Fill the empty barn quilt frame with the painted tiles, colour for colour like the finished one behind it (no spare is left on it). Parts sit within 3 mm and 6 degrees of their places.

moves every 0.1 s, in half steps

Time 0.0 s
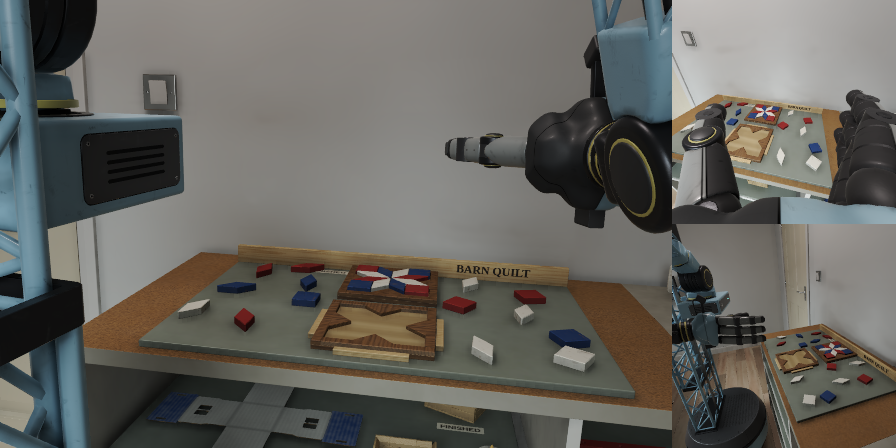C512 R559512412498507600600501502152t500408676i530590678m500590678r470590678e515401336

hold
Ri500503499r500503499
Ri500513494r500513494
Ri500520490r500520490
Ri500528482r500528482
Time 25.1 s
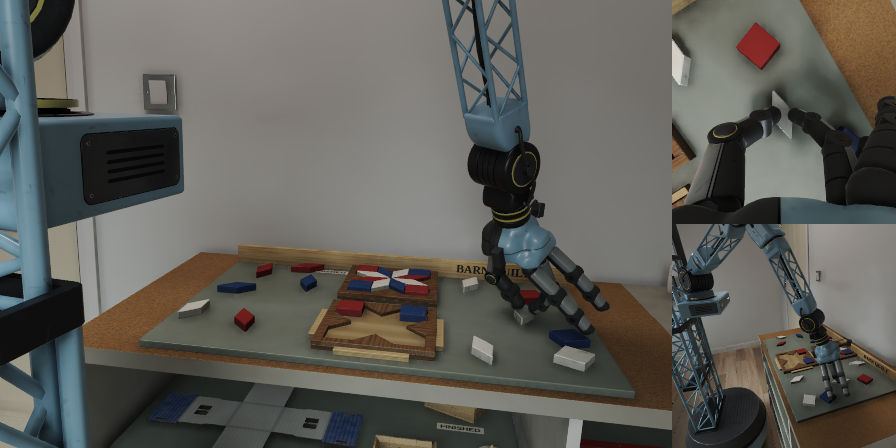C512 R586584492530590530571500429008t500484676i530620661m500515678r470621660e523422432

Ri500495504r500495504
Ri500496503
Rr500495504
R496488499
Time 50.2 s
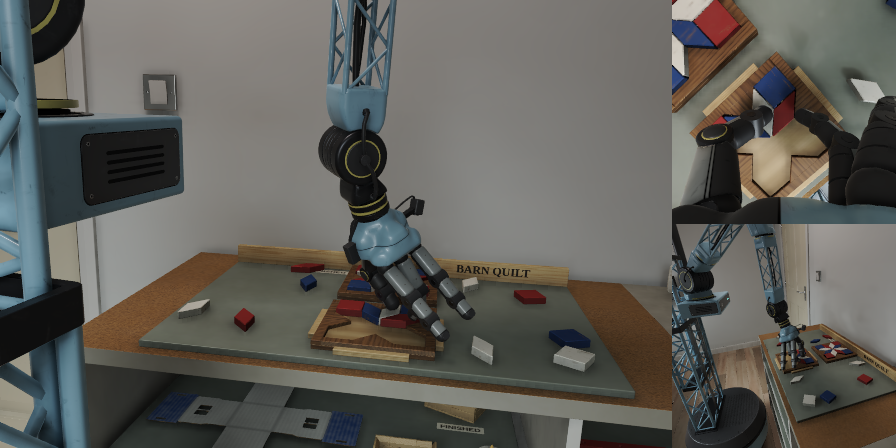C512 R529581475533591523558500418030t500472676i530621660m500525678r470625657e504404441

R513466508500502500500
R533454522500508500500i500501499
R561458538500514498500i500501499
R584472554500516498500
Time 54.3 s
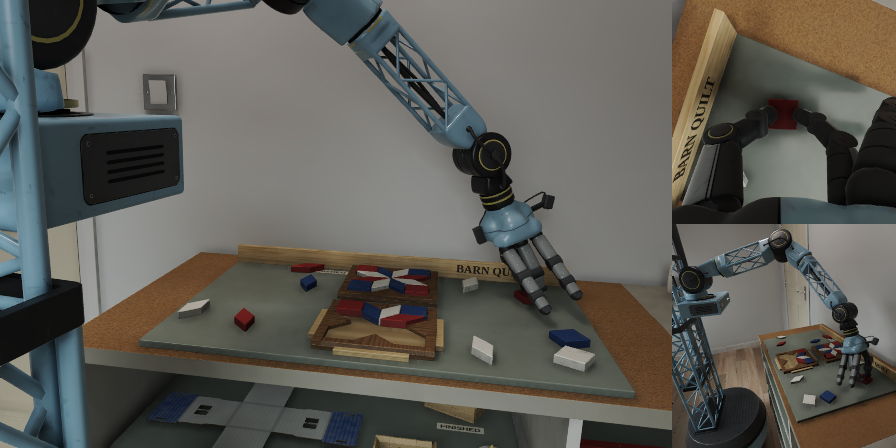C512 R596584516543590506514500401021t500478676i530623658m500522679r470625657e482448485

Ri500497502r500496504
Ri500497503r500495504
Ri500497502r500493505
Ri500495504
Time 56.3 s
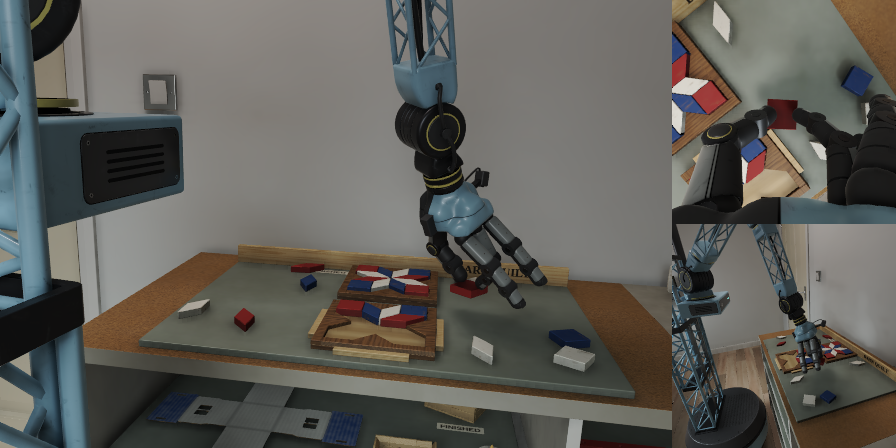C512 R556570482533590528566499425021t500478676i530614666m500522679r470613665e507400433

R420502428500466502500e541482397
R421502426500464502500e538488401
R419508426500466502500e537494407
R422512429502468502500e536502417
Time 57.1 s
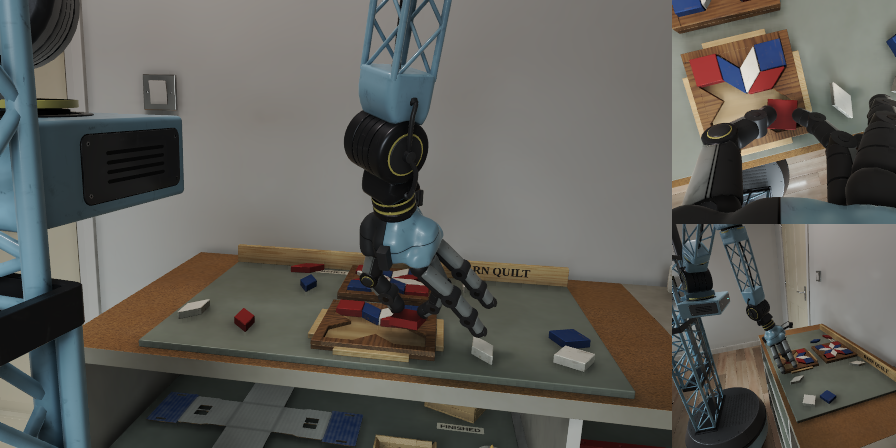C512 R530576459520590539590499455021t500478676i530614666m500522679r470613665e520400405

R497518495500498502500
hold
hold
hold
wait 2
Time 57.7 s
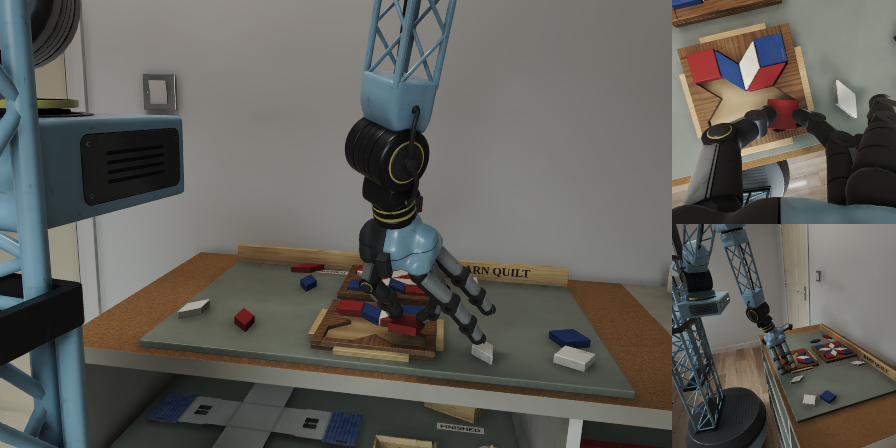C512 R530577458519590539590500456021t500478676i530614666m500522679r470613665e522403405

R500508500500498500500
R500516500
R500520500
R500518500500498500500
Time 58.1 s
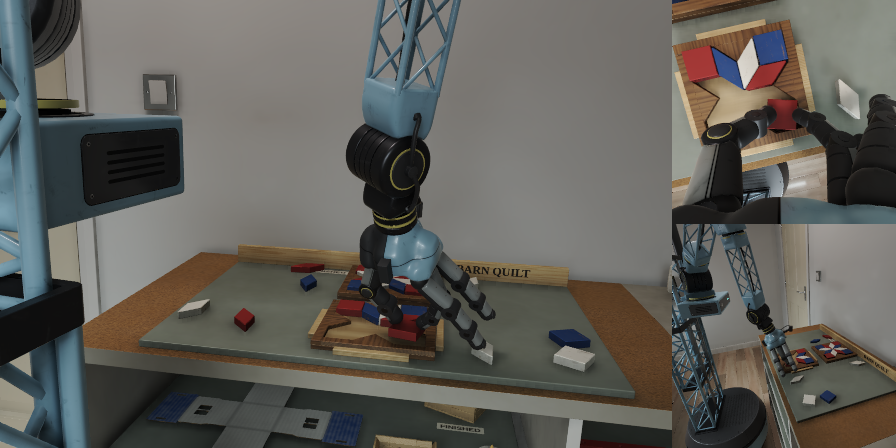C512 R530580458519590539590500457021t500478676i530614666m500522679r470613665e523405405

R503514496500484500500
R508508491500470500500
R510504487500462500500
R510502489500464500500
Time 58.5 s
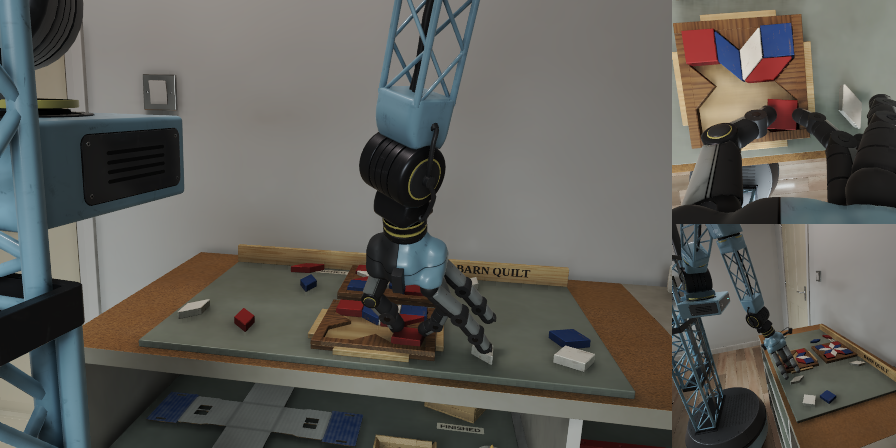C512 R531582457513590541595500470021t500478676i530614666m500522679r470613665e527408398

R505500495502476502500
hold
hold
hold
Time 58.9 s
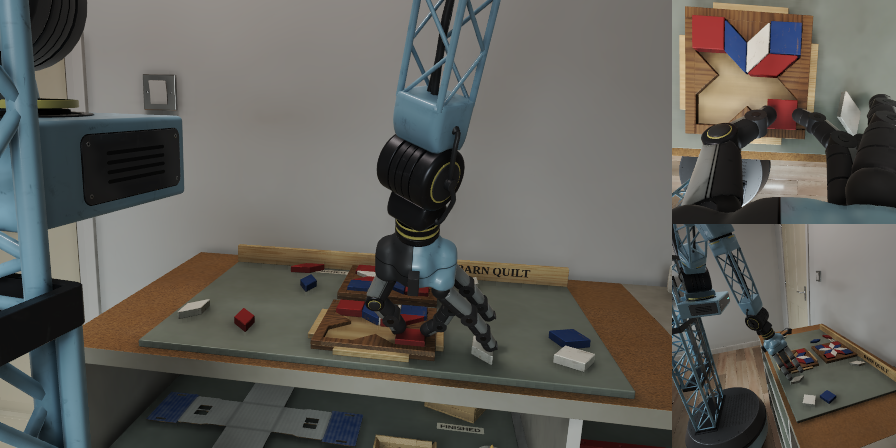C512 R532582456507590543599500483021t500478676i530614666m500522679r470613665e530410391

R500500500
Rt500501499i500503498m500497498r500503499
Rt500497499i500508494m500501499r500507495
Rt500495500i500510492m500504500r500510492
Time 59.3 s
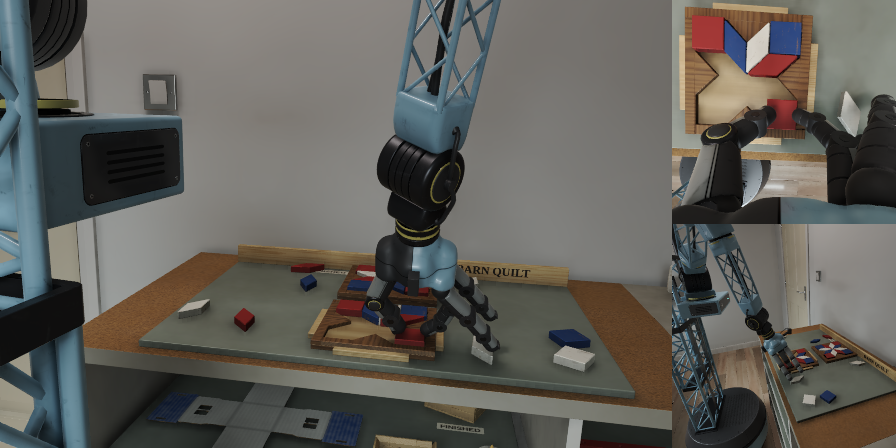C512 R532582456507590543599501483021t500477676i530617664m500521678r470618663e530410391

Rt500495500i500507494
Ri500505496r500503497
R500496502t500498500r500503497
R503478509m500501500r500503497
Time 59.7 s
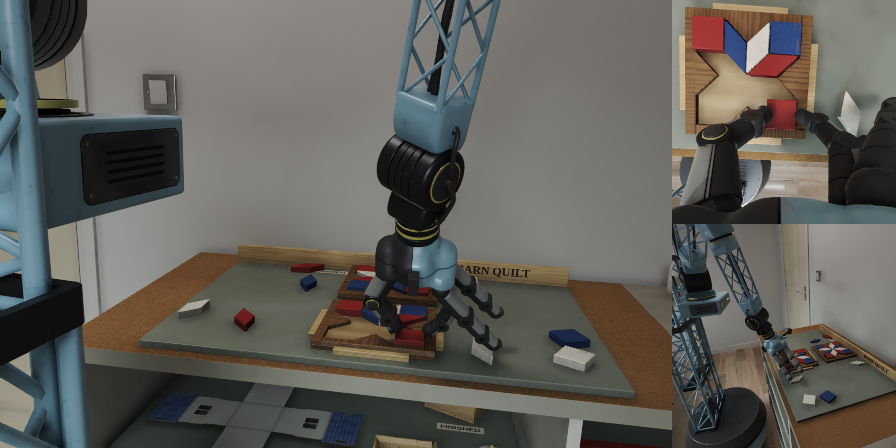C512 R532582456507590543599501483029t500472676i530624658m500525678r470618663e530410391

R511460520r500503497
R525456547r500504497
R539464573
R548476593500498500500
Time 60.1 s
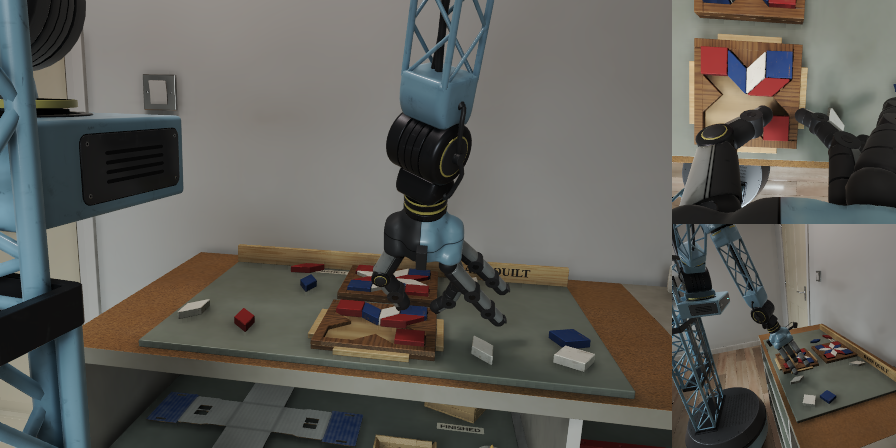C512 R536574465507590543599500483030t500472676i530625657m500526678r470618663e526405393

R549486595r500505496
R550492593r500505496
R551494595r500504496
R551496595
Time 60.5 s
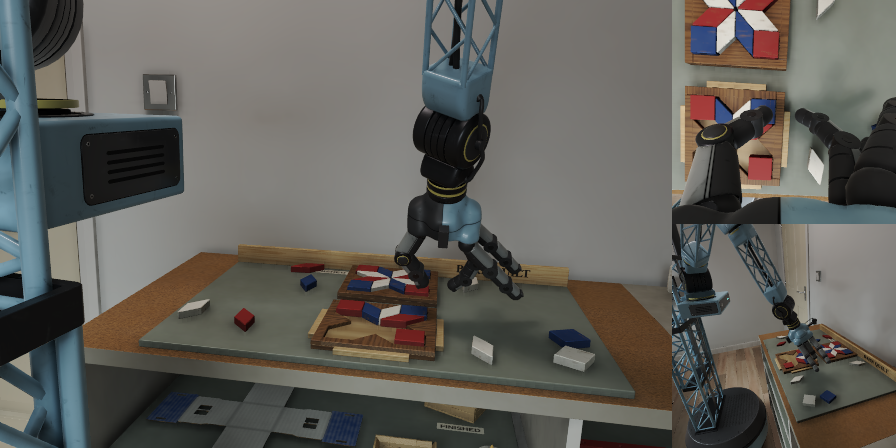C512 R547572485506590543599501484030t500472676i530625657m500526678r470623659e526408402

R549498595500498498500r500503497
R550500593r500503497
R550502593
R549504595
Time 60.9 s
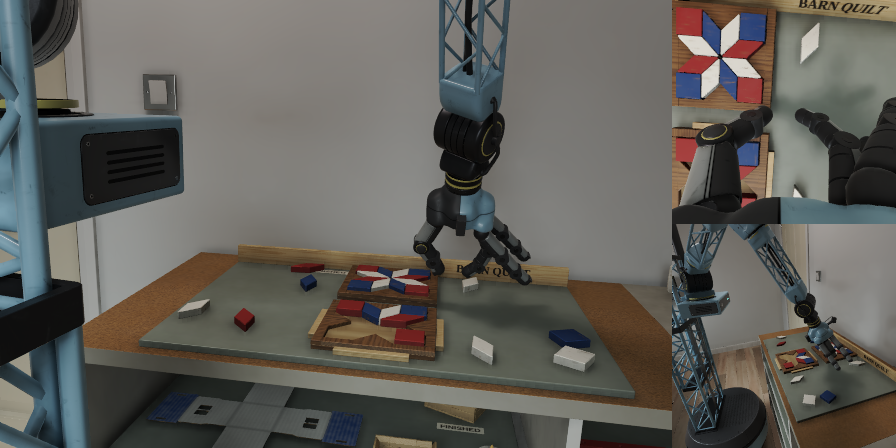C512 R557572504506590542599501485030t500472676i530625657m500526678r470621660e528415413

R549506595e507548554
R550510593r500503497e510554552
R548514589500500498500e510560552
R542522580e508560550
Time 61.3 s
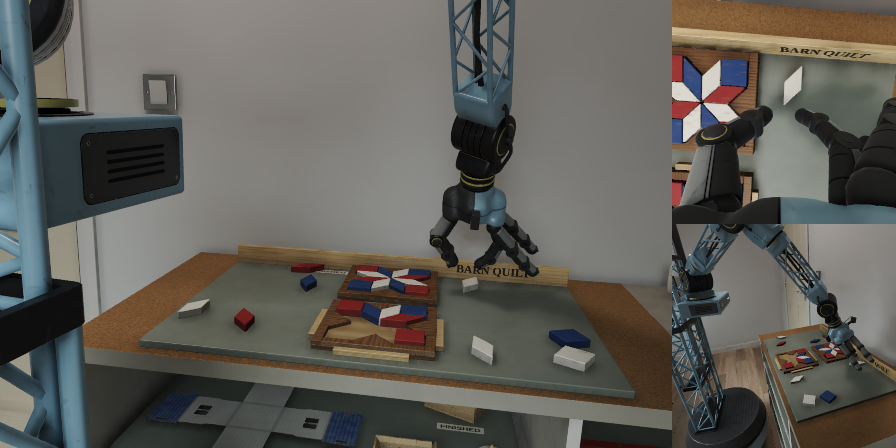C512 R567574524506590542599501485030t500472676i530625657m500526678r470620661e530426424

R534528566r500503497e505558543
R520530540e505546531
R509530518r500503497e505532517
R501518504r500506494e503514509
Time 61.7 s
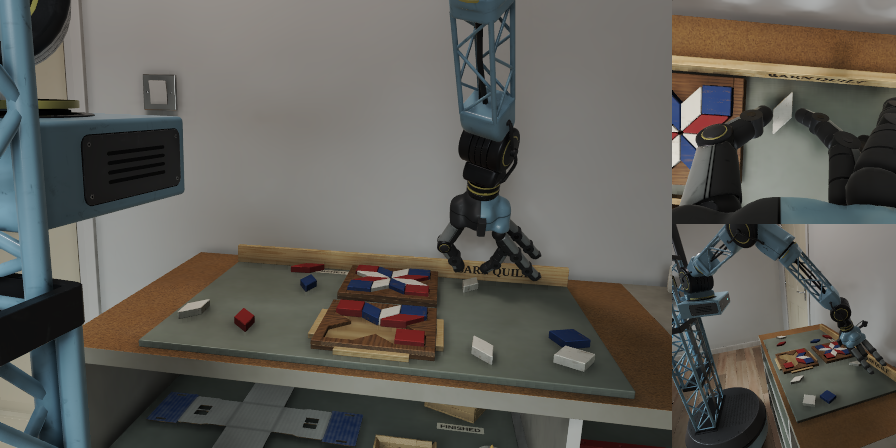C512 R572580533506590542599500485030t500472676i530625657m500526678r470618663e531436430

R500508500e499504504
Re500500500
hold
hold
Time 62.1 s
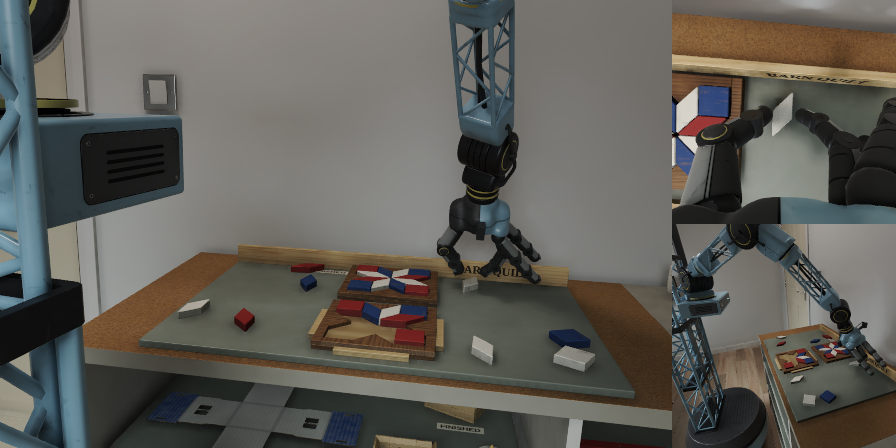C512 R572581533507590543599500485030t500472676i530625657m500526678r470619662e531437430

Rt500502500m500498500
Rt500505500m500494500
hold
Rt500505500m500495500
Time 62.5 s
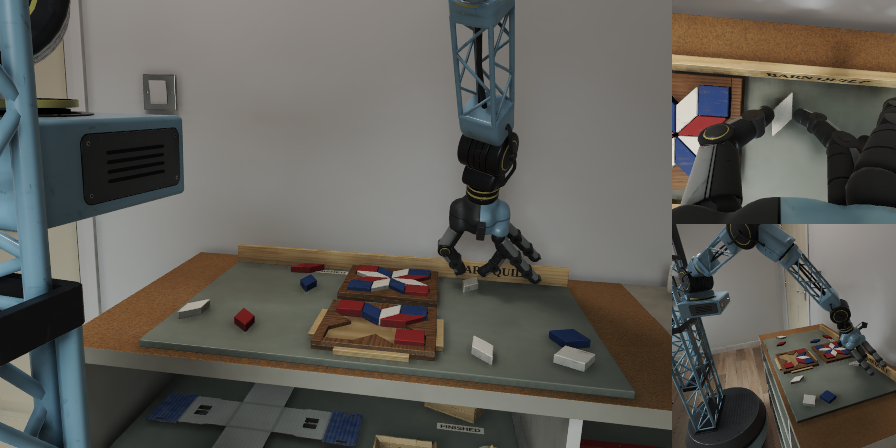C512 R572581533507590543599500485023t500475676i530625657m500522678r470619662e531437430

Rt500502500i500499500m500496499
Rt500506499i500496503m500491497r500503497
Rt500499500i500501500m500499500r500506495
Rt500501500r500505496
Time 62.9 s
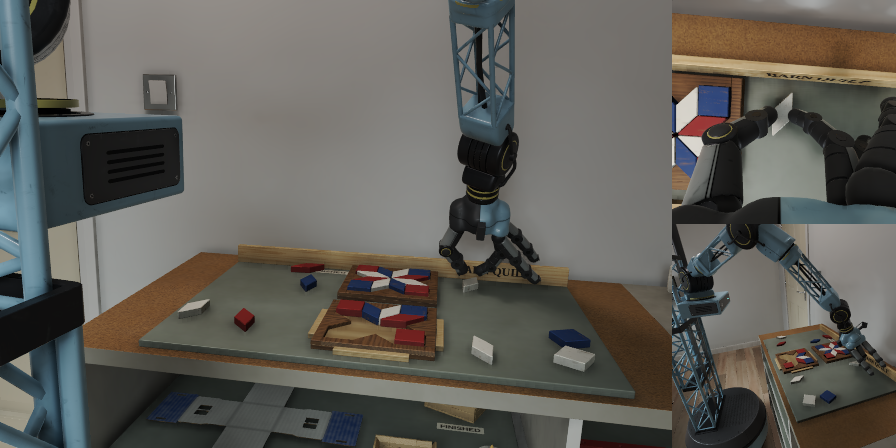C512 R572581533507590543599500485012t500479675i530622659m500515677r470618663e531437430

Rm500504501
Rr500504497
hold
R500500500500498500500
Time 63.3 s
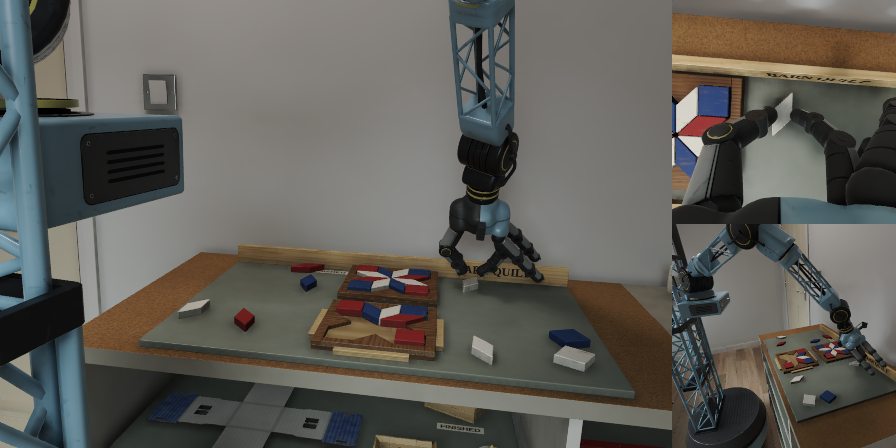C512 R572581533507590543599500485016t500479676i530624657m500519678r470624658e531437430

R500506500
R500514498500498500500
R498516500500498500500
R498512500
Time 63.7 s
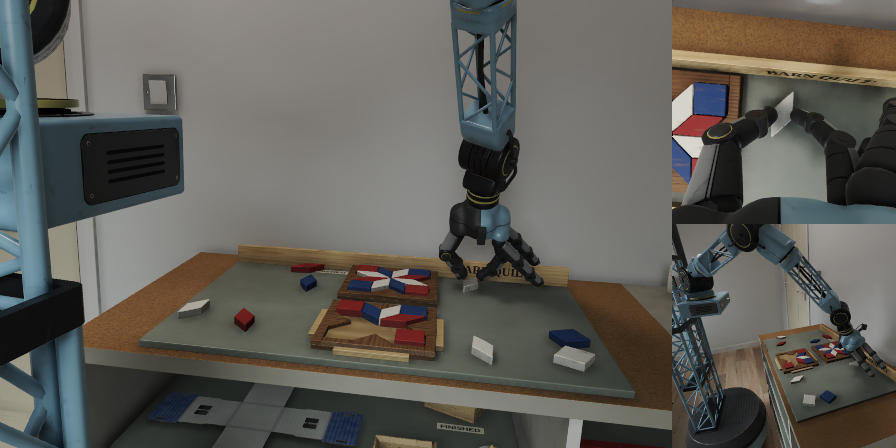C512 R572583533506590543599500487017t500479676i530624657m500519678r470624658e532439430

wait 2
R500500500
hold
Rt500501500m500499500
Rt500504500m500496500
hold
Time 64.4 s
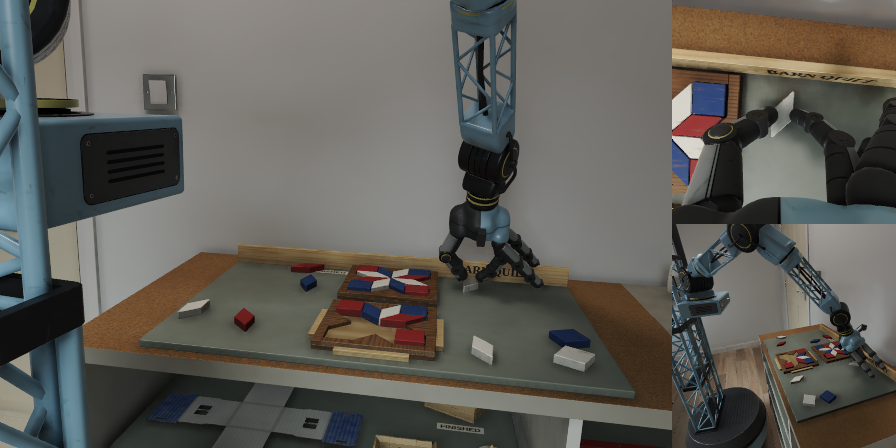C512 R572584533506590543599500487013t500480676i530624657m500517678r470624658e532439430

Rt500504500m500496500
Rt500504500m500496500
Rt500504500m500496500
Rt500501500m500499500
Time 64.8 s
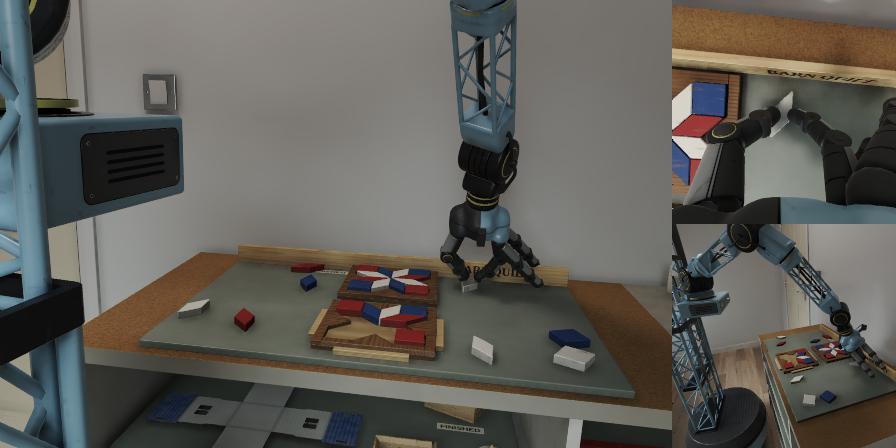C512 R572584533506590543599500487008t500483676i530624657m500515679r470624658e532439430

Rt500501499i500497503m500497498r500499501
Ri500494505r500497503
Ri500493506r500496503
Rt500502499i500493505r500496503
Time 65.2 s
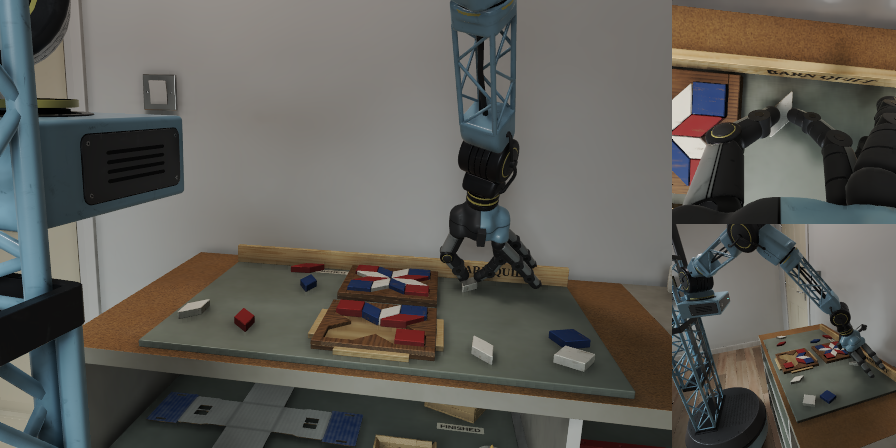C512 R572584533506590543599500487008t500482676i530619662m500514677r470620661e532439430

Ri500494504r500497502
Ri500496503r500495504
R498496500
R495476495500504500500i500499501r500495503
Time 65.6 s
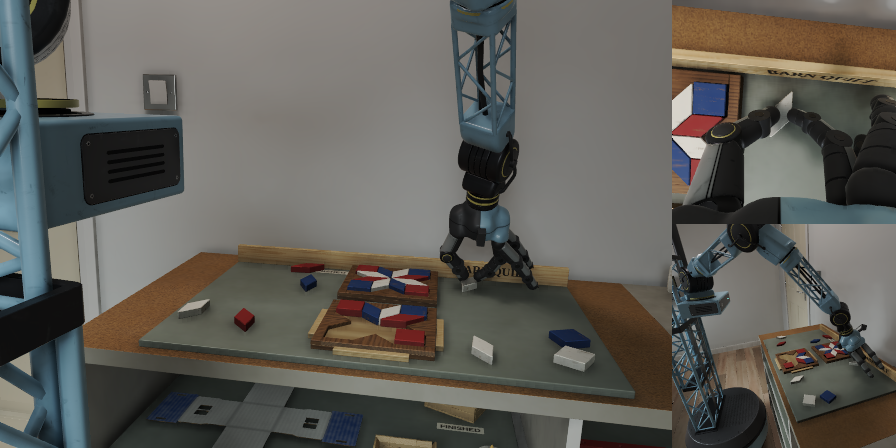C512 R572584533506590543599500487008t500482676i530614665m500514677r470616664e532439430

R490454486500510500500
R480450471500520500500
R469460456500530500500
R464474450500536500500
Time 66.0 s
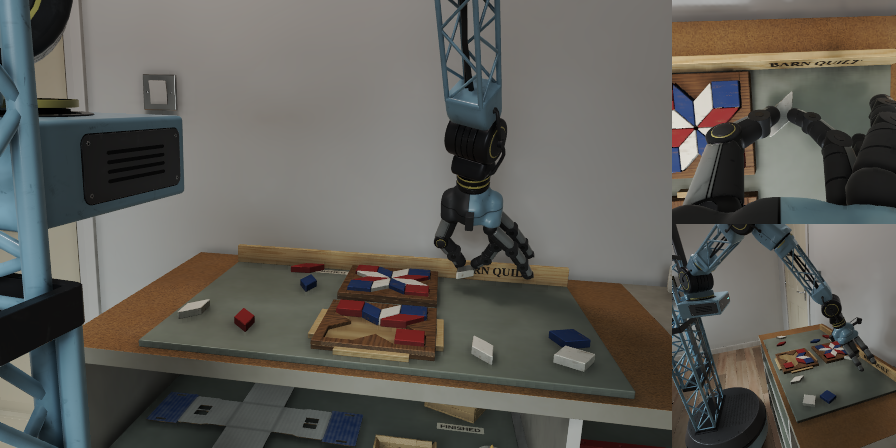C512 R567574526513590542596500471008t500482676i530614665m500514677r470613666e525426432

R462480449498538500500
R462486447498538502500
R462488449498538500500
R464492448498536500500
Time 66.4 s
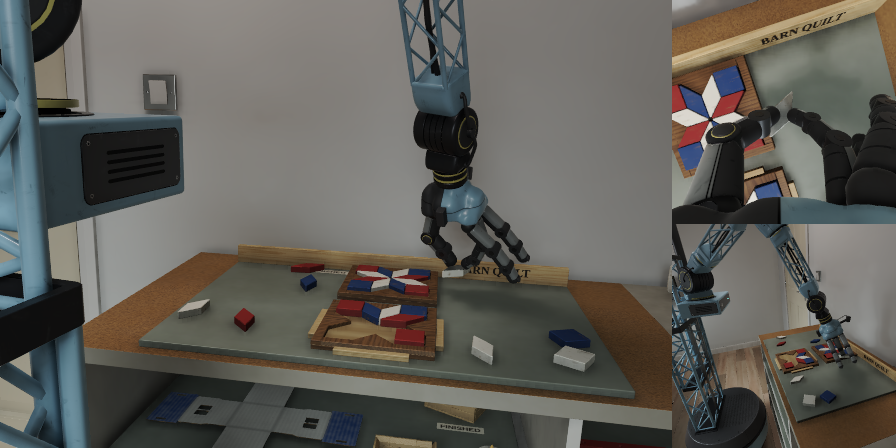C512 R561572517522590538586501449008t500482676i530614665m500514677r470613666e512412440

R462492449498536500500
R464494448498538500500
R464494450498538500500
R463494452498538500500
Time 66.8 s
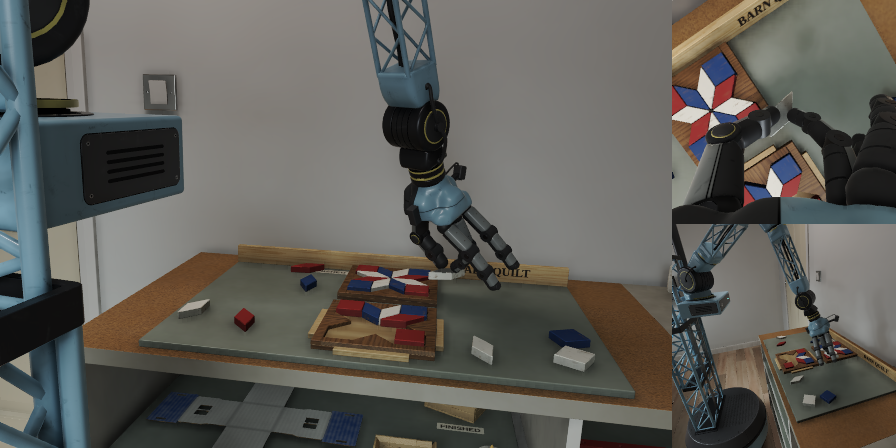C512 R553570504531590530567501426008t500482676i530614665m500514677r470613666e498404448

R462496449498536500500
R462498449498536500500
R462500449498538500500
R464500450498538500500
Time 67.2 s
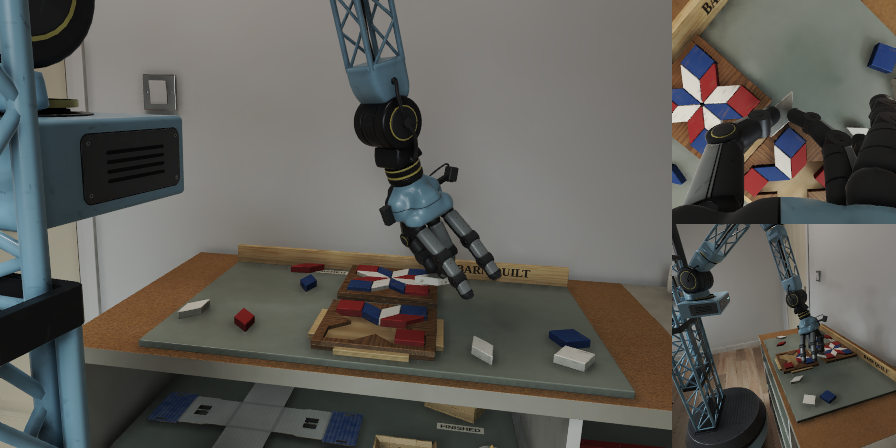C512 R545570494538590520545501411008t500482676i530614665m500514677r470613666e485400456

R463500452498538500500
R464500450498538500500
R461502451498538500500
R461504451498536500500
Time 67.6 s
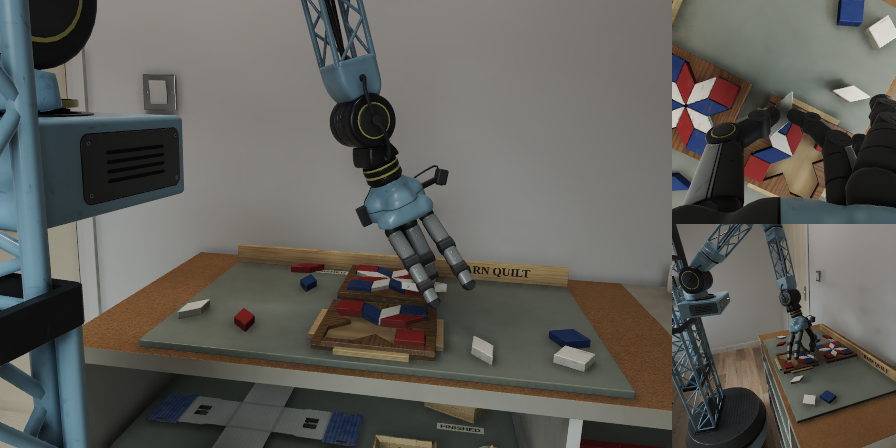C512 R538570483542590510520501402008t500482676i530614666m500514677r470613666e472399463

R463506452498536500500
R466508450498538500500
R465512452498536500500
R467516456498532500500
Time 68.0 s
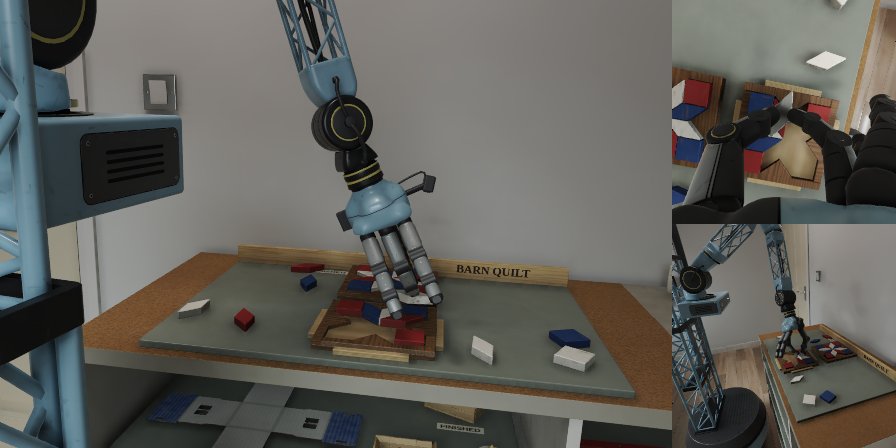C512 R531571472543590499495501400008t500482676i530614666m500514677r470613666e461401469

R472522461498528500500
R482526473498520500500
R490528484498512500500
R495520493
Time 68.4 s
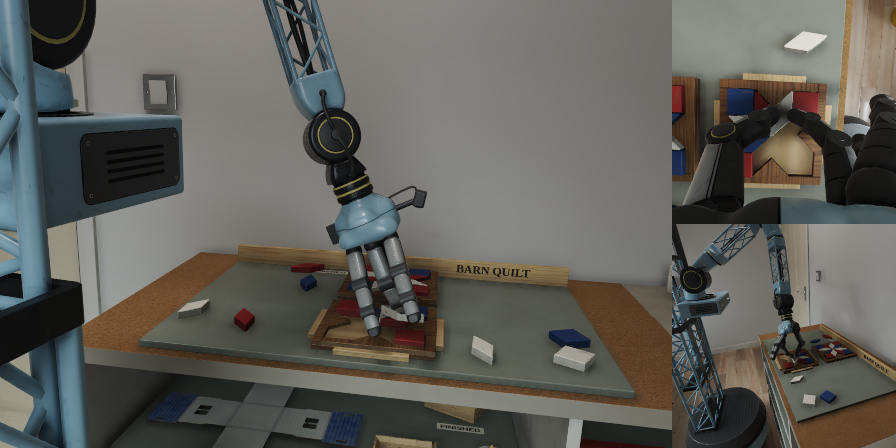C512 R528577467542590492482500402008t500482676i530614666m500514677r470613666e457406475

R498508500
hold
hold
hold
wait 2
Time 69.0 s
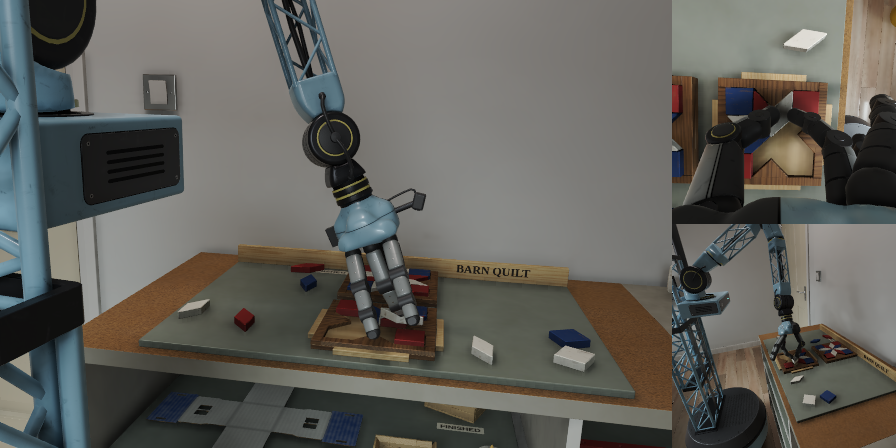C512 R527577467542590492482500402008t500482676i530614666m500514677r470613666e457407476

R500506498500496500500
R500514498500494500500e525504494
R501518496e525508496
R500518498e520510501
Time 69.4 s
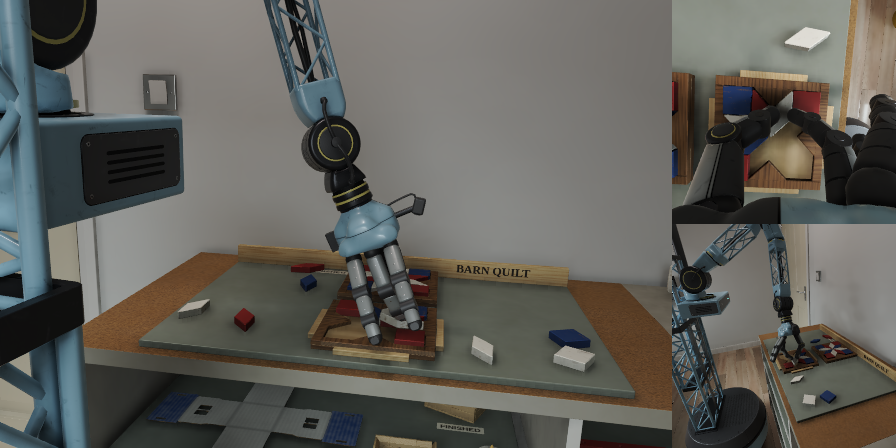C512 R528579467543590493485500401008t500482676i530614666m500514677r470613666e460408475

R498514500e514508502
R500508500e510506502
R502504500e506502499
Re502500498
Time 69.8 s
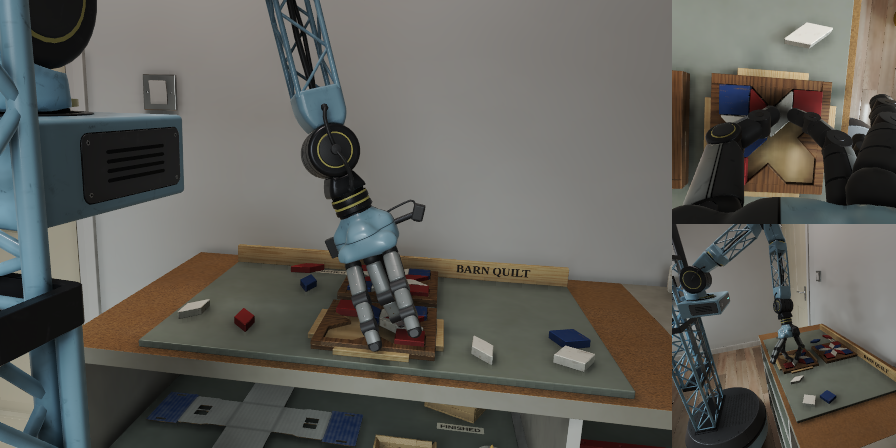C512 R528581467543590493485500401008t500482676i530614666m500514677r470613666e462409476

hold
hold
hold
Rt500499500i500502499m500501500r500503498
Rt500494500i500507495m500507500r500507495
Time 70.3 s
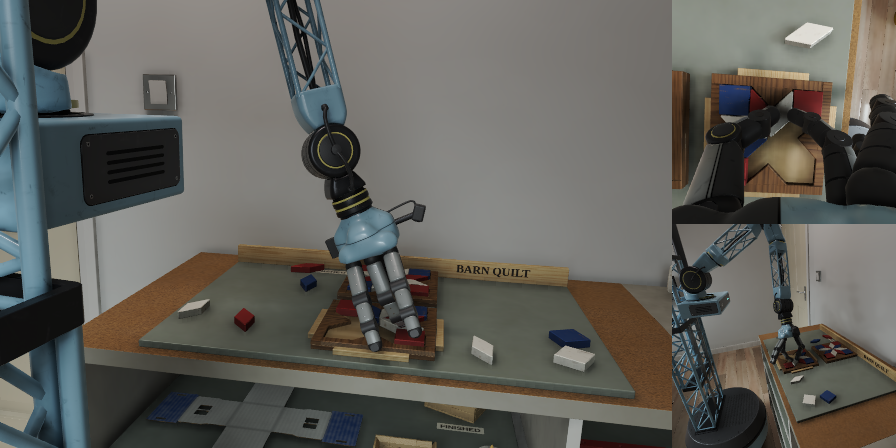C512 R528582467543590493485500401009t500482676i530614665m500514677r470613665e462410475

Rt500490500i500510492m500511500r500509494
Ri500508493m500510501r500508494
Rt500492501r500506495
R500500500t500494501
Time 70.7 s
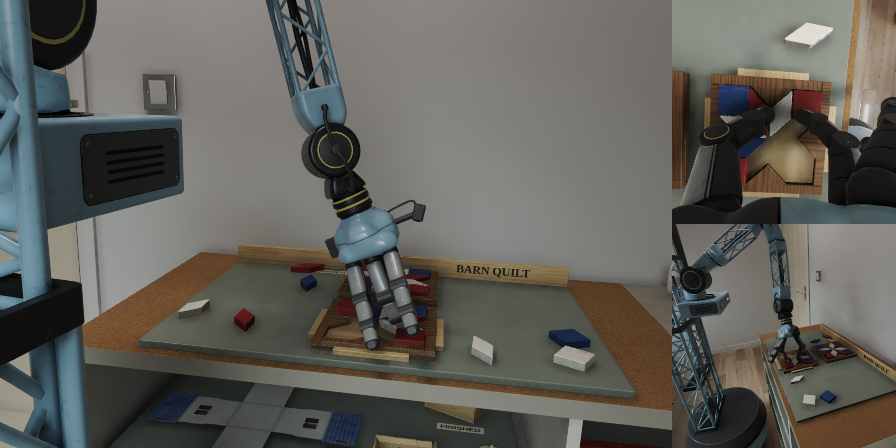C512 R528581467543590493485500401027t500475676i530623658m500525678r470623659e462409475

Rt500495500m500501500
R502496500
R510478500500498500500t500497500
R524456500500496500500t500499500
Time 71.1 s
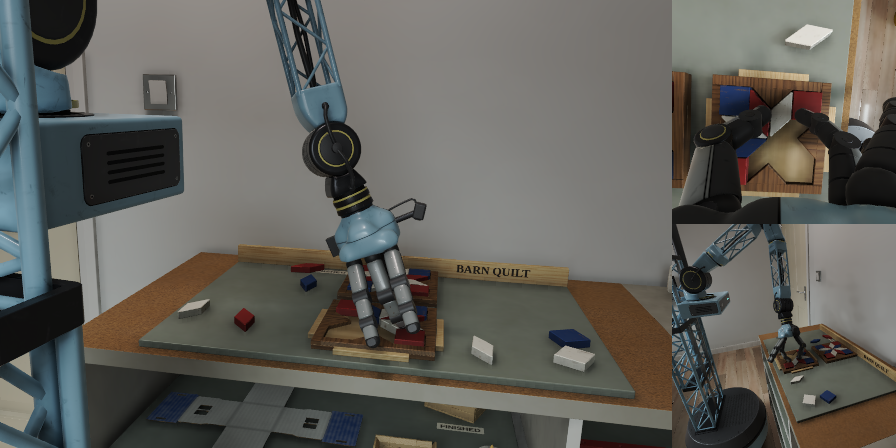C512 R528580467543590493485500401032t500470676i530624657m500525678r470625657e462408475

R557452497500490502500t500502500
R588464496500486502500
R610480494500484502500
R614488496502482502500
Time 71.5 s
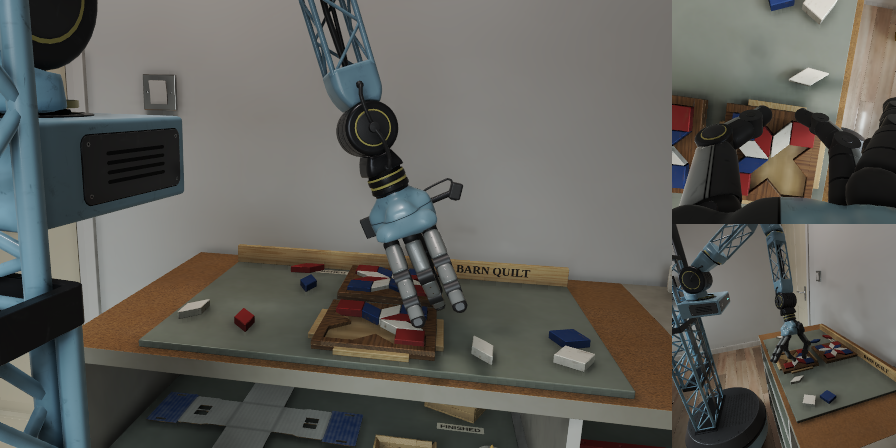C512 R544572467542591497494499400030t500472676i530624657m500525678r470625657e471403467

R612494496502482502500
R612498496502482500500
R612502496502480500500
R612504496502480500500
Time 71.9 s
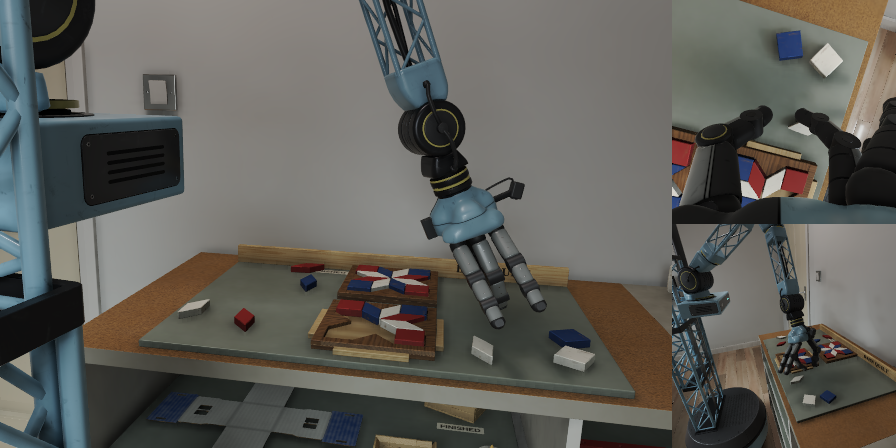C512 R567572467541591503507500400030t500472676i530624657m500525678r470625657e490405456

R612510496502482502500
R608516497500484502500
R598524498500484500500
R580530497502486500500
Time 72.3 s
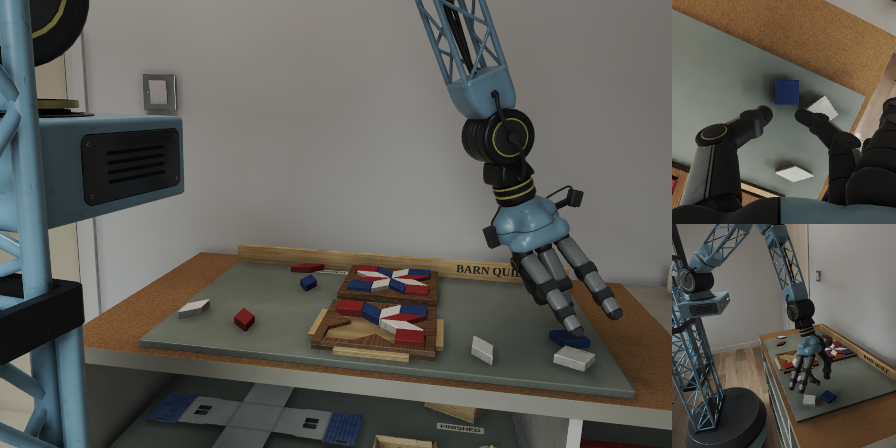C512 R587574466540592506518499402030t500472676i530624657m500525678r470625657e506412446

R549534498
R522532500
R501522504
R500508502
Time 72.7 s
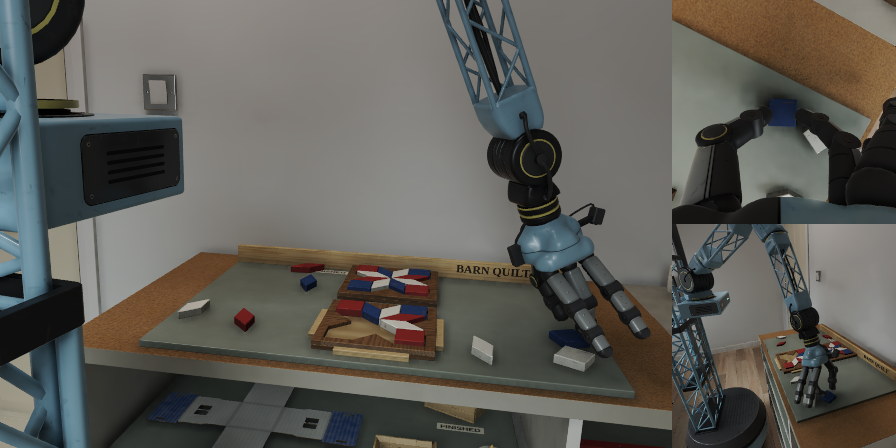C512 R596581466539592509522500403030t500472676i530624657m500525678r470625657e514418443

hold
R498500500500498500500
hold
hold
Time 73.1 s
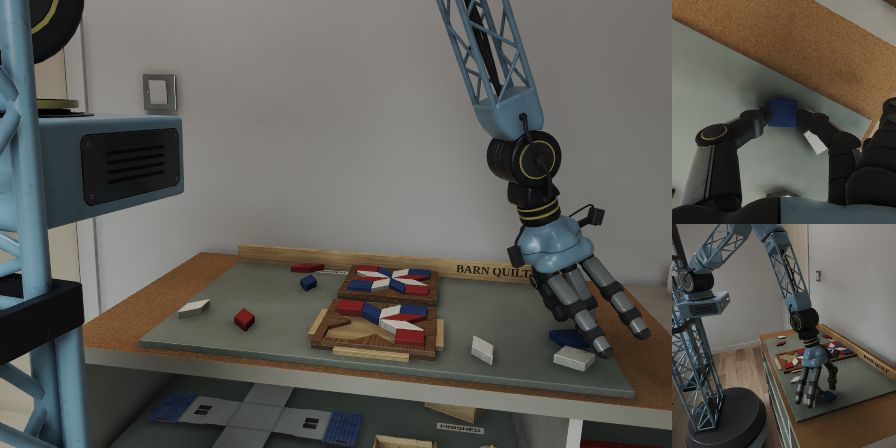C512 R596581466539592509523500403030t500472676i530624657m500525678r470625657e514418442

hold
R500500500
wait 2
R500510498
R500518498
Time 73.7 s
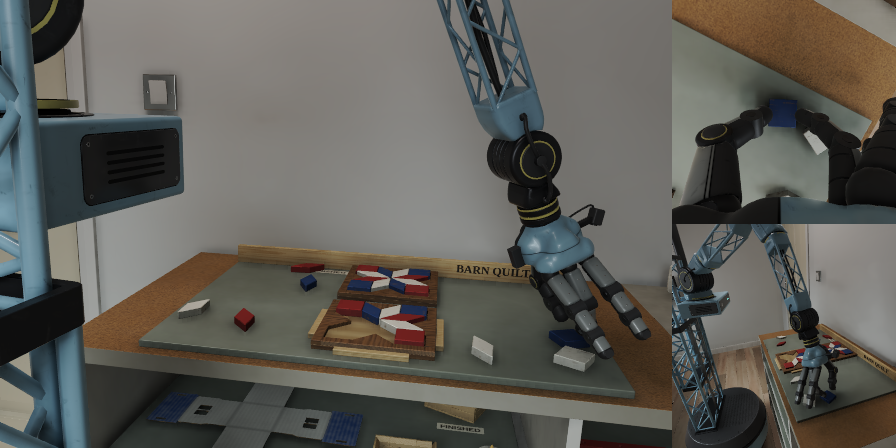C512 R596582466539592509523500403030t500472676i530624657m500525678r470625657e514418442

R500520498
R500514500
hold
R500502500
